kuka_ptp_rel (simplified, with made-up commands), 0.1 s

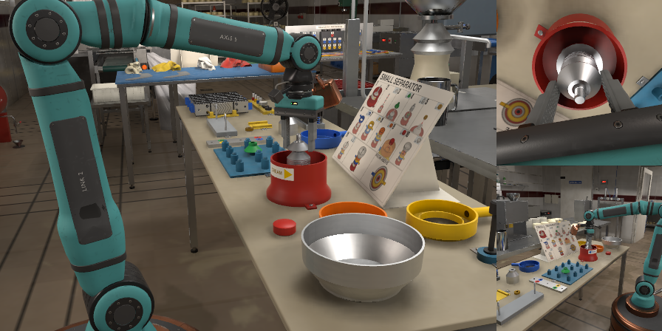R joints 9 -11 114 0 78 -33, 528 -76 124, 0 0 -100, -41 91 0, 57. Camera -234 -986 445, 53 79 -30, 83 -56 -3

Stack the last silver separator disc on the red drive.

PTP_REL {A1 -0.03, A2 0.03, A3 0.29, A4 0.00, A5 -0.33, A6 0.03}
GRIP(52.2)
